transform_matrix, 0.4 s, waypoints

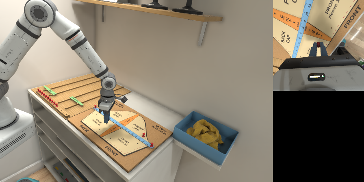R 330 -414 87, 0 0 -100, -98 -18 0, 12. Base. Camera -355 -787 665, 85 28 -45, 36 -93 10
matrix: 0.181 -0.984 -0.001 0.330 -0.984 -0.181 0.004 -0.414 -0.004 0.000 -1.000 0.087; gripper: 0.012
base: 0.000 0.000 0.000

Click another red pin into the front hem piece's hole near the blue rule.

matrix: 0.180 -0.984 -0.001 0.315 -0.984 -0.180 -0.002 -0.569 0.002 0.002 -1.000 0.083; gripper: 0.000
